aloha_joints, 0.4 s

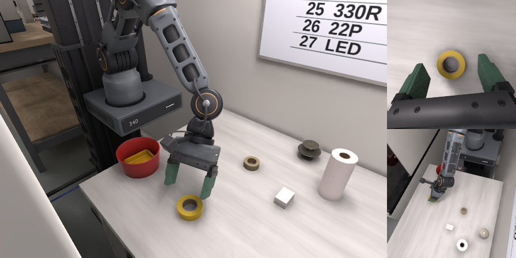R joints 5 40 98 -53 41 -71, 574 -146 74, 18 -54 -82, -95 -30 -1, 81. Torso joints 392. Camera 861 -391 483, -60 57 -56, 70 71 -3
[0.092, 0.696, 1.703, -0.932, 0.711, -1.242, 0.87, 0.392]

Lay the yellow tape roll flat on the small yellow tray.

[0.080, 0.754, 1.693, -1.102, 0.710, -1.122, 0.87, 0.392]
